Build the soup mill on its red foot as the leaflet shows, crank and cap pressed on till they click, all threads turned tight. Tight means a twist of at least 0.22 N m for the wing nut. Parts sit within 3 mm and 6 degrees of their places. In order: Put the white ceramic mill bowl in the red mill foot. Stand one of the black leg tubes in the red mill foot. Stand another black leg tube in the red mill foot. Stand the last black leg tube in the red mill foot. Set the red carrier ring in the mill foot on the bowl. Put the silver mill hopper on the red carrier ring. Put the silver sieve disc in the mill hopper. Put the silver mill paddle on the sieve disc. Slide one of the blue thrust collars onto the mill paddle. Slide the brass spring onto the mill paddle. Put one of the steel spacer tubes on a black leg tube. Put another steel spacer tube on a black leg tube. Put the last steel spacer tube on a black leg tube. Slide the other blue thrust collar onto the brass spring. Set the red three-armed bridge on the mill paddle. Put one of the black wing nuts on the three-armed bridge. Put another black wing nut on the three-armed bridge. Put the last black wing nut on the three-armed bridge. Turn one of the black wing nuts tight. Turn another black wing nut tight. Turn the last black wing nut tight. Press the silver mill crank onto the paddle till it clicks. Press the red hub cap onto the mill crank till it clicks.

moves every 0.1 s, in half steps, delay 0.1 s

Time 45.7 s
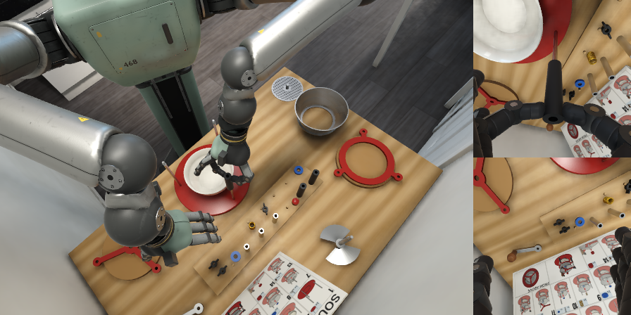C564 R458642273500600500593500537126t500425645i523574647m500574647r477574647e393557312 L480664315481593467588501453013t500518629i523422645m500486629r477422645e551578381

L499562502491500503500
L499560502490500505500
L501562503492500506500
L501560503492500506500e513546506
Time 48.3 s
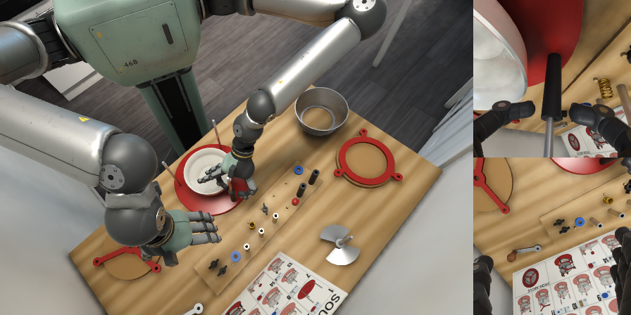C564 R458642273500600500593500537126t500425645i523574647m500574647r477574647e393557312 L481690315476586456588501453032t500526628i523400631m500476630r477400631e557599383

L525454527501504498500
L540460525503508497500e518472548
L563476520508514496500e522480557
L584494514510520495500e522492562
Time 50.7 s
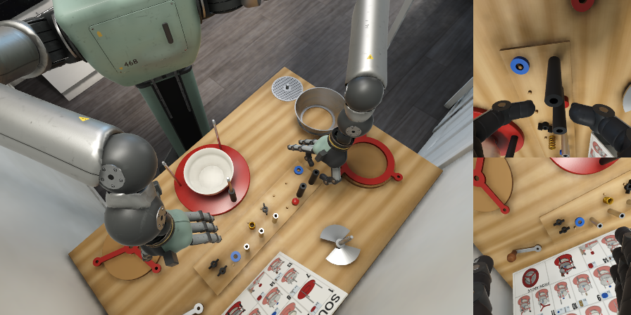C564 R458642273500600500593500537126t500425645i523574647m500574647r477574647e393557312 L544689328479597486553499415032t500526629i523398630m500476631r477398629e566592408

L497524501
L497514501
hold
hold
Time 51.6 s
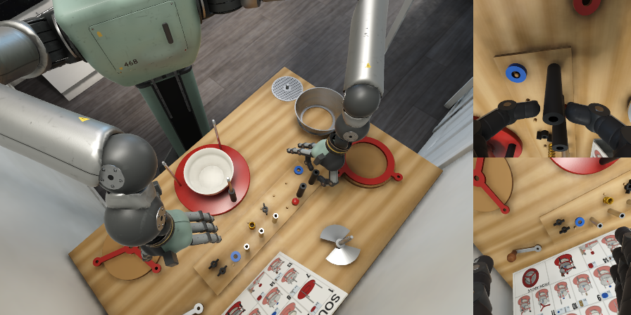C564 R458642273500600500593500537126t500425645i523574647m500574647r477574647e393557312 L544693328479597486553499415021t500521629i523398630m500482631r477398629e566593408

Lt500498498i500503503m500504497r500504503
Lt500497497i500506505m500508495r500506505
Lt500495497r500506505
L497494501t500494498i500506505m500508497r500506505
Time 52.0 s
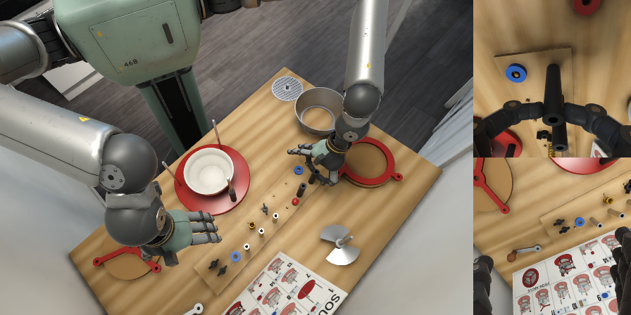C564 R458642273500600500593500537126t500425645i523574647m500574647r477574647e393557312 L544693328479597486553499415014t500518628i523403634m500486629r477403633e566593408

L497484501t500494498i500506505m500508497r500506505
L497472501i500507505r500507505
L497468503m500510496r500507504
L497470503t500494497r500507504
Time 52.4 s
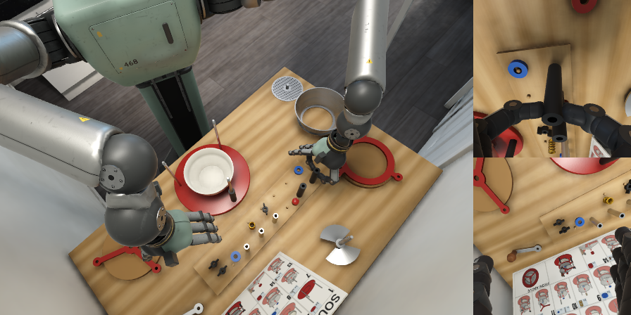C564 R458642273500600500593500537126t500425645i523574647m500574647r477574647e393557312 L544688328479597486553499415014t500517628i523410639m500486630r477411639e566592409

L497482501i500504503r500507504
Li500505503r500507504
Li500504502r500507503
Li500501500m500510495
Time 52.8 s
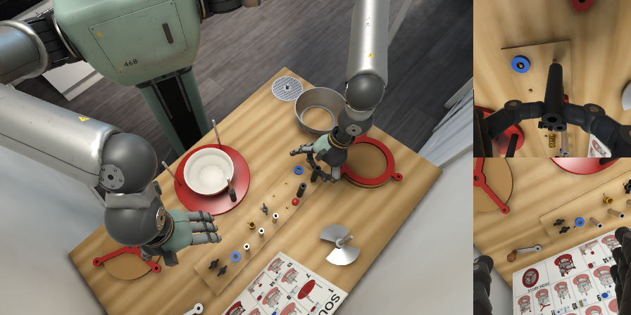C564 R458642273500600500593500537126t500425645i523574647m500574647r477574647e393557312 L544686328479597486553499415013t500517628i523414642m500486630r477418643e566591409

L495496503500502500500i500501500r500504501
L482486509500512500500i500503502
L465476516500524500500i500505502r500501501
L447464523500538500500
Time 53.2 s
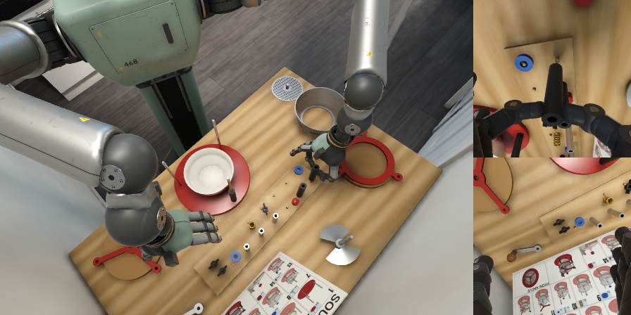C564 R458642273500600500593500537126t500425645i523574647m500574647r477574647e393557312 L541684330477597488545499411013t500517628i523418643m500486630r477422645e566590409

L432456529502548501500
L423448532502556501500i500503501
L418448535502558501500
L418446535502560501500e482460469
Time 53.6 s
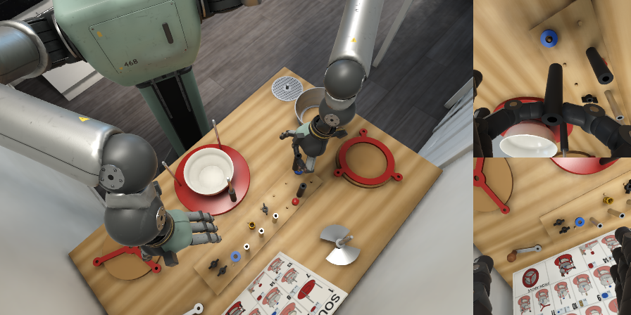C564 R458642273500600500593500537126t500425645i523574647m500574647r477574647e393557312 L527675336475597497512500401013t500517628i523421644m500486630r477422645e565586408

L418448533504558501500e480456464
L418448535504560501500e475456461
L415446536502560501500
L418446535502560501500
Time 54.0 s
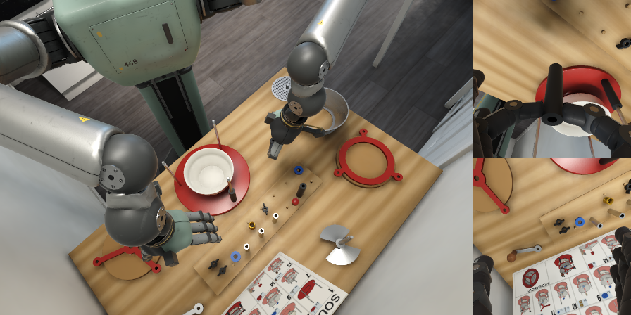C564 R458642273500600501593500537126t500425645i523574647m500574647r477574647e393557312 L510664343476597509468501405013t500517628i523422645m500486630r477423645e560577402

L418446535504558501500
L416446534504558501500
L416448534502558501500e449442456
L418448535502558501500e436426465
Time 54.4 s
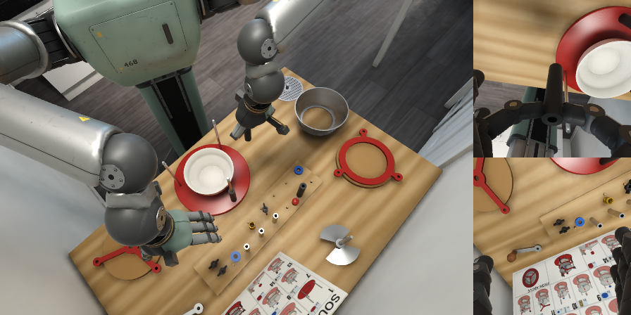C564 R458642273500600500593500537126t500425645i523574647m500574647r477574647e393557312 L492653351483597520430503429013t500517628i523422645m500486630r477423645e553567393

L417448537502558501500e431426468
L422452534502554501500e434444469
L432458529502548501500
L449468522502536501500
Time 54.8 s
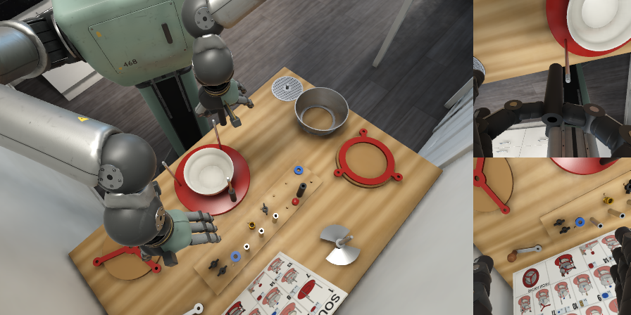C564 R458642273500600501593500537126t500425645i523574647m500574647r477574647e393557312 L473641359496596526405504468013t500517628i523422645m500486630r477423645e536550385

L464478514501524503500
L482488509501512503500
L494494505500504500500
hold
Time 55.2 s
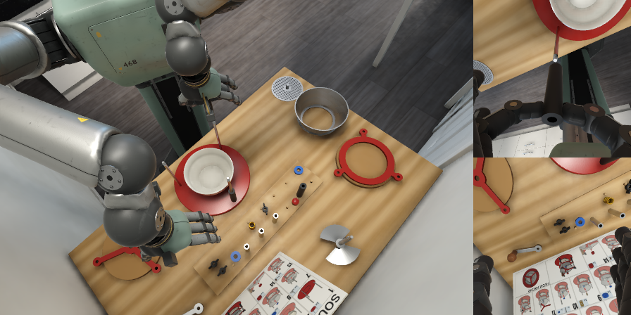C564 R458642273500600501593500537126t500425645i523574647m500574647r477574647e393557312 L469638361498596527402504480013t500517628i523422645m500486630r477423645e531547383

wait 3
L499500502
hold
L499500502
hold
hold
L497500503
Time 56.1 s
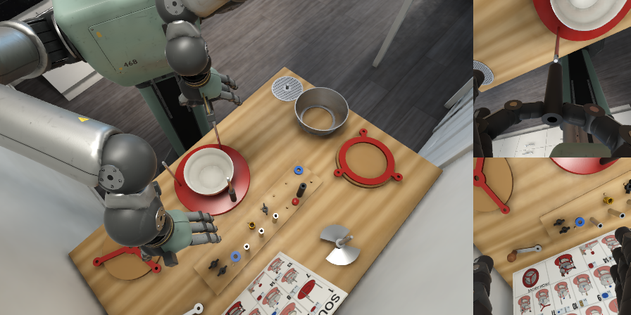C564 R458642273500600500593500537126t500425645i523574647m500574647r477574647e393557312 L469638361498596527402504480013t500517628i523422645m500486630r477423645e532547383

L499504504
L499508502
L501510503499500502500
L501510503
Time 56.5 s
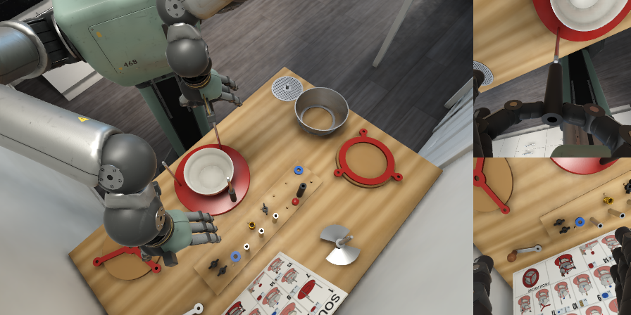C564 R458642273500600500593500537126t500425645i523574647m500574647r477574647e393557312 L469640361498596527402504480013t500517628i523422645m500486630r477423645e532548382

L499510502
L497510501
L497510501
L499510502
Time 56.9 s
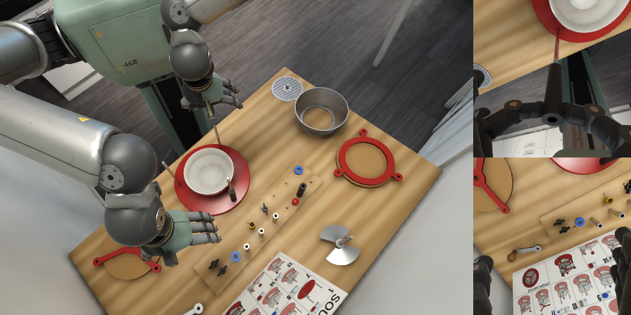C564 R458642273500600500593500537126t500425645i523574647m500574647r477574647e393557312 L469643361498596527402503480013t500517628i523422645m500486630r477423645e533550381

L499510504
L499510504
L499510502
L497510501
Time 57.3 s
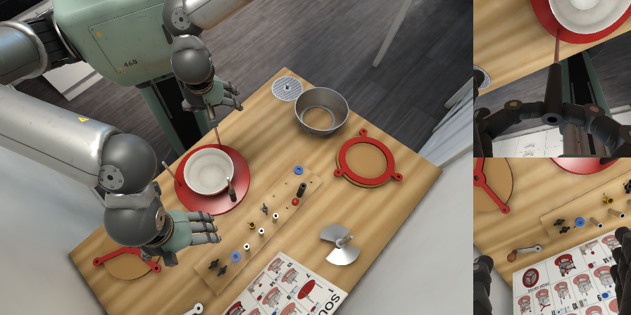C564 R458642273500600500593500537126t500425645i523574647m500574647r477574647e393557312 L469645361498596527402503480013t500517628i523422645m500486630r477423645e533551380

L497510501
hold
L499502504
hold
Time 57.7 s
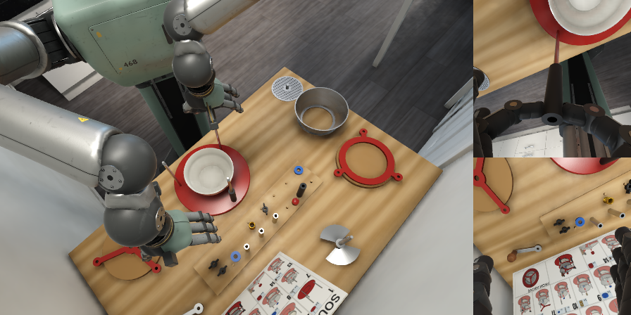C564 R458642273500600501593500537126t500425645i523574647m500574647r477574647e393557312 L469647361498596527402503480013t500517628i523422645m500486630r477423645e533552379

hold
L497520501502500501500
L498542499506500500500e493520470
L498556499508500501500e491528463
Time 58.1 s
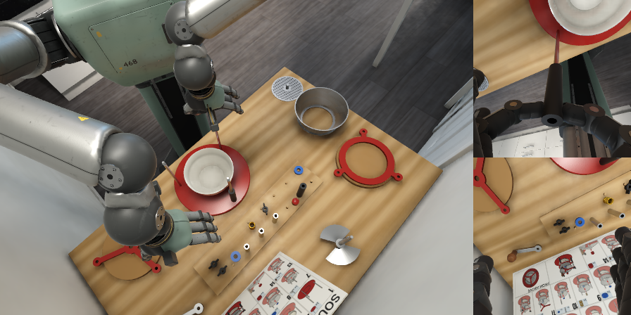C564 R458642273500600500593500537126t500425645i523574647m500574647r477574647e393557312 L469651361497596529402504480013t500517628i523422645m500486630r477423645e532554376

L498560499508500502500e495536463
L499562502510500503500
L499560502510500503500
L499562502508500501500
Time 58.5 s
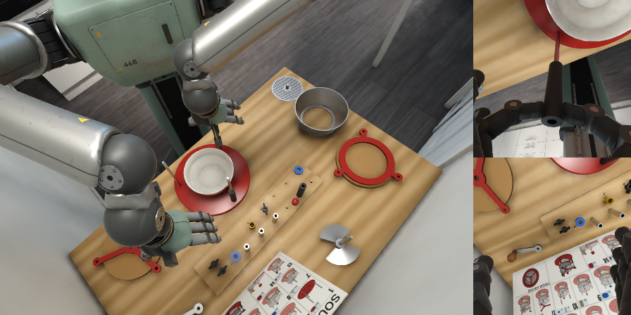C564 R458642273500600500593500537126t500425645i523574647m500574647r477574647e393557312 L469663361496593535402503480013t500517628i523422645m500486630r477423645e532560370

L500560500508500501500t500495498m500511494
L500560500510500503500
L500562500510500503500
L500562500508500502500
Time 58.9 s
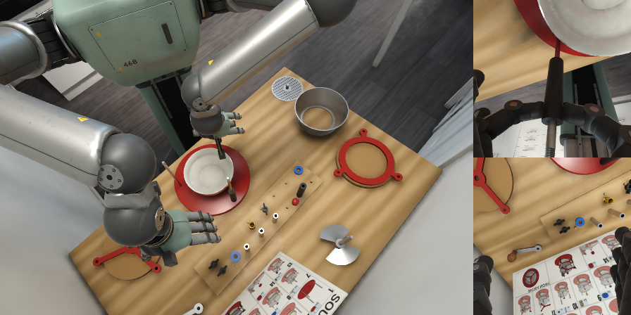C564 R458642273500600500593500537126t500425645i523574647m500574647r477574647e393557312 L469677361495591542402503480013t500517628i523422645m500486630r477423645e530571362

L498560499508500501500e484542470
L498552499508500501500e483536474
L500540500506500502500e491532482
L500522500e496518492
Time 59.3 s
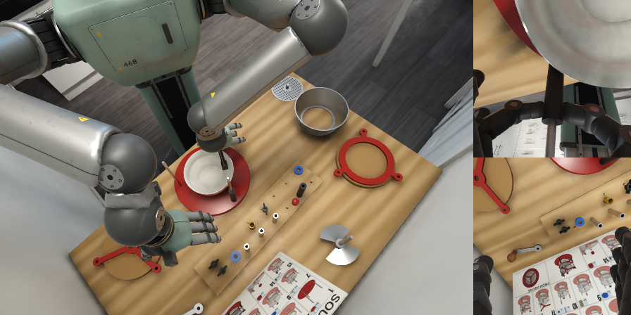C564 R458642273500600500593500537126t500425645i523574647m500574647r477574647e393557312 L469691361494587548402503481013t500517629i523422645m500486630r477423645e527582355

hold
hold
hold
Lt500496498m500508496
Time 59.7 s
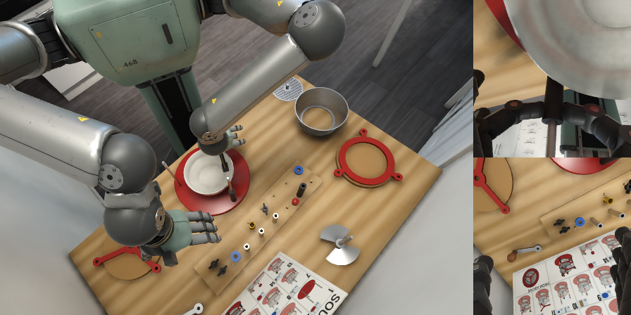C564 R458642273500600500593500537126t500425645i523574647m500574647r477574647e393557312 L469692361493587548402503481013t500518629i523422645m500486630r477423645e527583355

Lt500499500m500503499
Lt500501500m500499500
hold
Lt500501499
Lm500499499
Lt500503499m500497499
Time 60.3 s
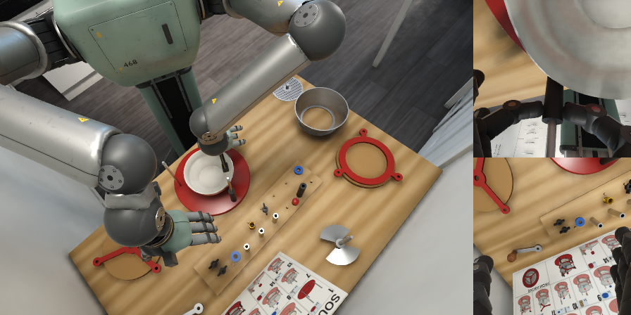C564 R458642273500600501593500537126t500425645i523574647m500574647r477574647e393557312 L469692360493587548402503481017t500519629i523422645m500485631r477423645e527582355

Lt500507501i500492496m500492500r500492496
Lt500508500i500486492m500492500r500485492
Lt500504500i500486492r500484491
Li500487492r500487491
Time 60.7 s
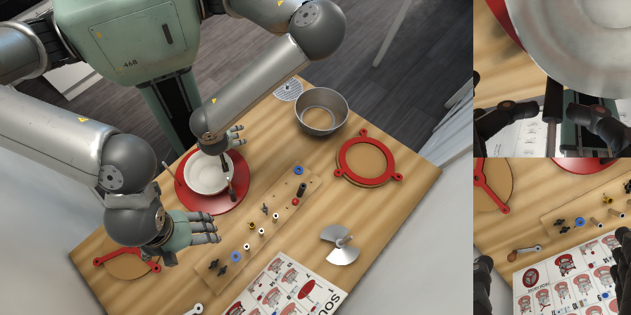C564 R458642273500600500593500537126t500425645i523574647m500574647r477574647e393557312 L469691361493587548402503481030t500525629i523413640m500478630r477412640e527582355

Li500490493r500490492
L498496499i500492494r500492493
L499478489t500500501i500493495r500494495
L502458480
